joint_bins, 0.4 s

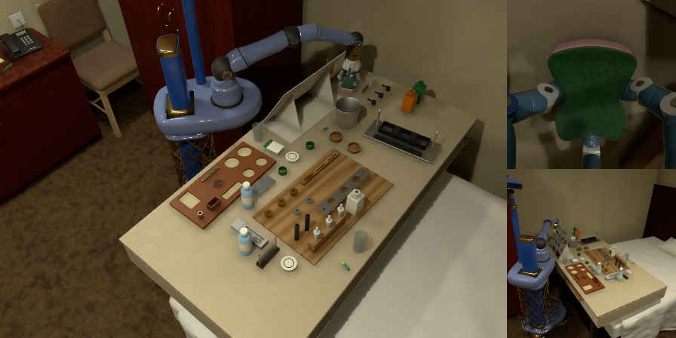R joints -14 69 -11 41 12 70 -117, 694 111 895, 0 1 -100, -54 84 1, 45, tips 0 -31 146, 26 15 146, -26 15 146. Torso joints 576. Base. Camera 72 -1705 2332, 4 67 -74, 99 -11 -5

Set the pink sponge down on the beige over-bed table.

126 124 128 113 126 147 134 67 128 126 128 130 129 129 125 130 129 128 128 128 128
